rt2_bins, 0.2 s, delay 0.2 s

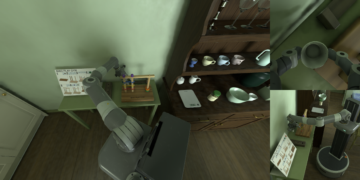R 465 -558 864, -26 -18 -95, -95 25 21, 45, tips 0 -36 176, 30 108 170, 0 32 178, -30 106 170. Base. Head -62 52. Camera -25 90 1692, 29 -54 -79, -88 -47 0

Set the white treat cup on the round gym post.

0 126 128 135 125 126 130 205 128 128 128 128 128 128 128 128 128 128 128 128 128 128 128 128 128
